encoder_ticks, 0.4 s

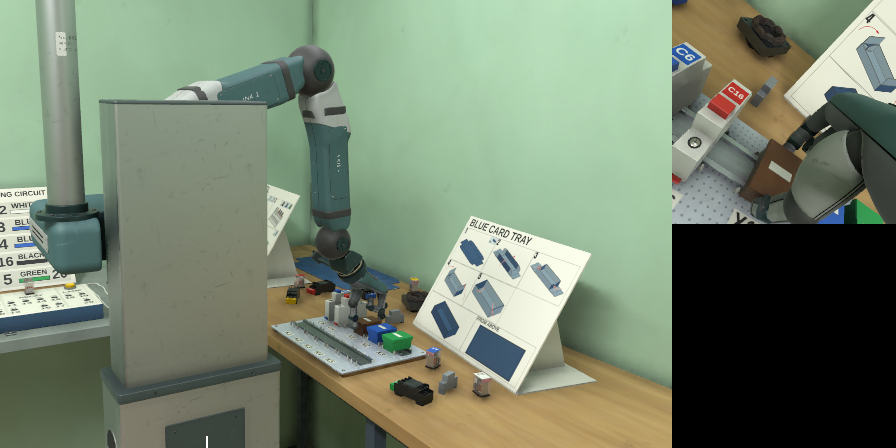R joints 86 63 113 -33 9, 117 -496 42, 9 0 -100, -5 -100 0, 31, tips 14 14 124, 14 76 125, 6 45 63. Torso joints 792. Base. Camera -1122 360 556, 84 -52 -19, -52 -85 2
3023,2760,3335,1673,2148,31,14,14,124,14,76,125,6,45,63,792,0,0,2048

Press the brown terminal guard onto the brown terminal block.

3023,2741,3350,1679,2149,16,17,47,116,19,45,116,6,45,63,792,0,0,2048
